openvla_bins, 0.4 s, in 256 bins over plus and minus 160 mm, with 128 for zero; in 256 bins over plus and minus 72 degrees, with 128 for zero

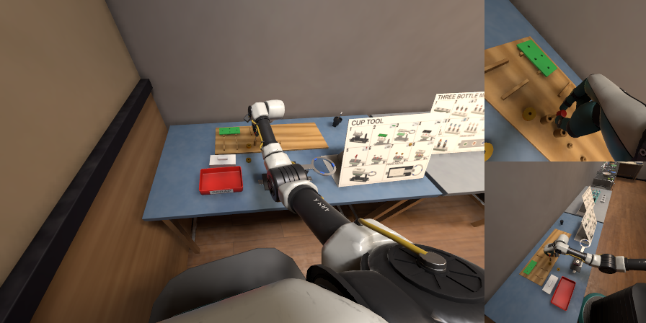R 70 -149 856, -1 63 78, -34 -73 59, 3, tips 15 33 124, 16 57 126, 6 45 63, -10 43 56, -22 42 51. Base. Head -15 50. Camera 663, 0 -64 -77

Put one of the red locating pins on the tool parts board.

128 130 131 129 128 128 0 128 128 128 128 128 128 128 128 128 128 128 128 128 128 128 128 128 128 128 128
